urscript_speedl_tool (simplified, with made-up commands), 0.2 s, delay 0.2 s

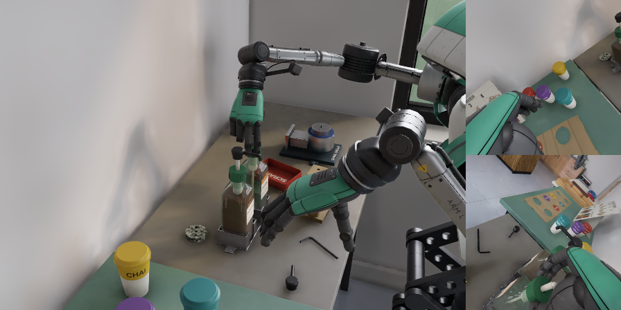R 49 619 1091, 0 100 0, -14 0 -99, 34, tips 14 20 125, 24 69 126, 6 70 126, -10 40 66, -21 39 59. L 114 501 612, 0 100 0, 96 0 -29, 96, tips 15 12 123, 21 -106 124, 4 -106 125, -13 -107 122, -28 -104 102. Base. Camera 818, 0 51 86, 100 0 0

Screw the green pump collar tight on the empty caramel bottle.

right: speedl(in_tool([0.001, 0.002, 0.003, 0.00, 0.00, 1.85]), a=5)
right: rq_move(213)
right: set_thumb([0.005, 0.044, -0.017])
right: set_index([-0.003, -0.025, -0.006])
right: set_middle([-0.004, -0.027, -0.011])
right: set_ring([0.000, 0.000, -0.006])
right: set_little([0.005, 0.000, -0.006])
left: speedl(in_tool([0.000, 0.000, 0.000, 0.00, 0.00, 0.00]), a=5)
left: rq_move(0)
left: set_thumb([0.000, 0.000, 0.000])
left: set_index([0.000, 0.000, 0.000])
left: set_middle([0.000, 0.000, 0.000])
left: set_ring([0.000, 0.000, 0.000])
left: set_little([0.000, 0.000, 0.000])
set_base([0.000, 0.000, 0.00])
